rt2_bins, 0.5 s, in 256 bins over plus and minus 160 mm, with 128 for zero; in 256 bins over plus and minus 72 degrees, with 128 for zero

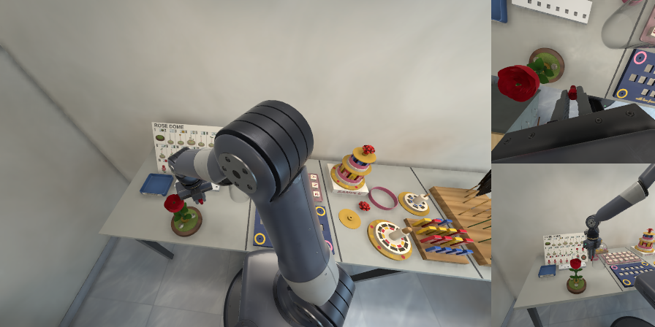R 311 367 229, 0 0 -100, 49 -87 0, 17. Base. Head 6 50. Camera 17 162 824, 64 6 -77, 10 -100 0

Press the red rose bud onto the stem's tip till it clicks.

0 127 197 154 128 128 128 218 128 128 128 128 128
